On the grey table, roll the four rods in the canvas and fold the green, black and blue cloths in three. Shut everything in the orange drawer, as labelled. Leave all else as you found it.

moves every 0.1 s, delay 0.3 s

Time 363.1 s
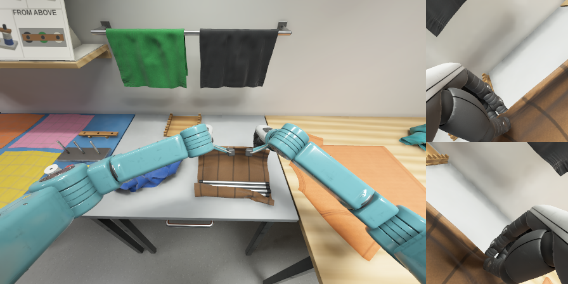C545 R542610353500598520502480598000t516543623i521556625m504554624e594588272 L495610353500598520499520402000t516458623i521445624m505446623e427576290 E500545

R500494485502500500500 L499495486502500500500
R500495486502500500500 L500496486502500500500
R500498485 L500497486
R500498485502500500500 L500499485502500501500
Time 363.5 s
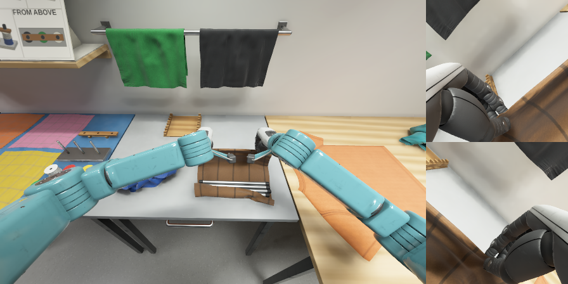C545 R542607347501597524501476597000t516543623i521556625m504554624e597588269 L495607347501597524499524403000t516458623i521445624m505446623e425577289 E500545

R500499485 L500500485e496501498
R500500484502500500500 L499499485502500500500
R500500484502500500500 L499499485502500500500
R500500485 L500500484502500500500
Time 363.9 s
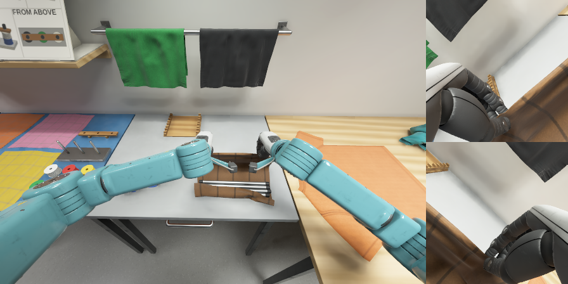C545 R542606340500596527501473596000t516543623i521556625m504554624e599589266 L495606341500596526499526404000t516458623i521445624m505446623e424579288 E500545

R500500485502500500500 L500500485502500500500
R500501485 L500501485
R500502485502500499500 L500502485502500500500
R500503485502500499500 L500503485
